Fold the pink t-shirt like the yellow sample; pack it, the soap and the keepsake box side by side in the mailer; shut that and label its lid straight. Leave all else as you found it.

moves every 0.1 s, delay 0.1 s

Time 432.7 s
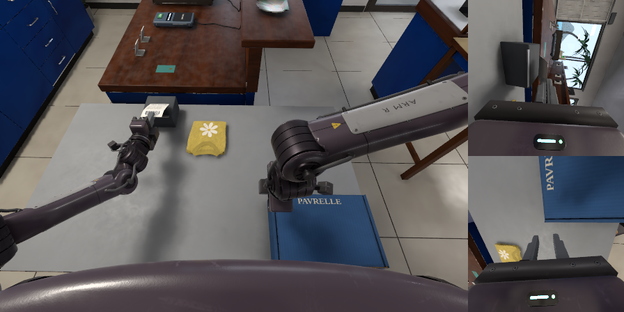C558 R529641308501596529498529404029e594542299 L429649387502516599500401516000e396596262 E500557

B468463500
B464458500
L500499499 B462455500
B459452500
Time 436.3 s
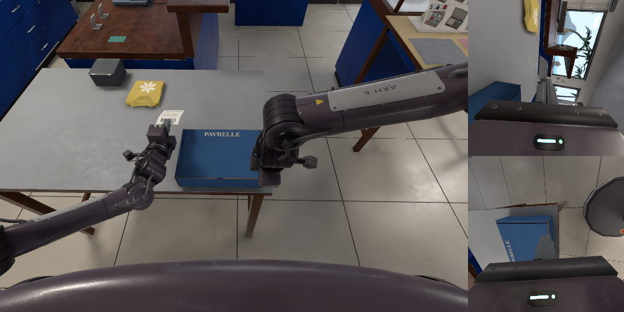C558 R523642325501596529498529404000e589543302 L447644374502518598501402518000e395598260 E500557

R492499526499500500500e489498504 L531499479500500500500
R492500526 L531499478499500500500
R492499526 L531499479e515511503
R492499525 L531499479
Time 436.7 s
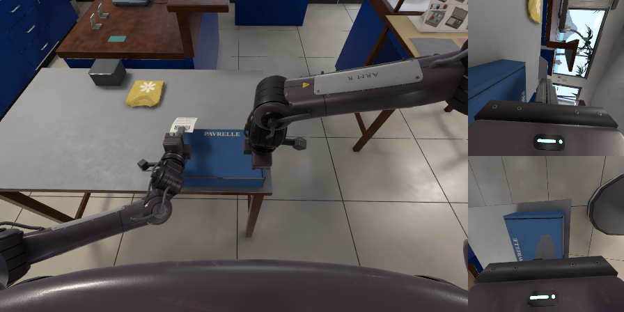C558 R519642337501596528498528404000e584543304 L461643365502520598501402520000e399603260 E500557

R493500525 L532499479500500500500
R492501525500500501500 L532500478
R489501526 L532502480499500500500
R487502526500500500500 L531504482
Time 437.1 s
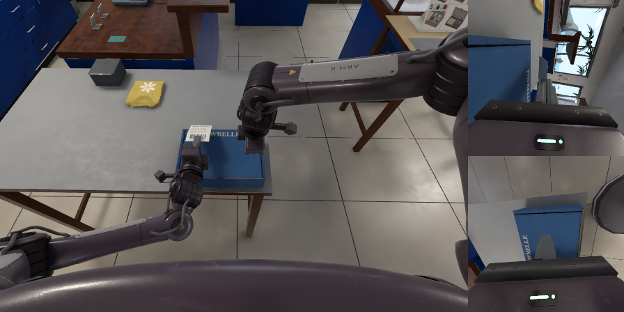C558 R516642348501596528498528404000e578544306 L473643357502520598501402520000e407609260 E500557

R485503523 L528506484
R486503520 L524507487
R489503515 L519505490e518506502
R492502509 L513503493499500500500e512503503
